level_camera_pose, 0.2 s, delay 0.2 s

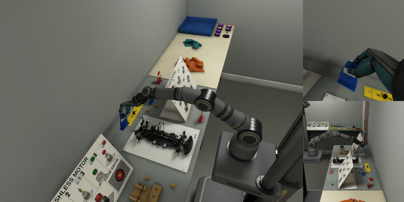R -222 845 785, -37 81 -45, -86 -11 50, 0, tips 12 32 104, 16 44 105, 4 43 105. Base. Camera 1066, -4 68 73, 100 6 0
R445711446463581455414489550000t500500500i500500500m500500500 B500500500

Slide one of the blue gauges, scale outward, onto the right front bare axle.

R467711433449581472439489578000t501515494i501489495m501495497
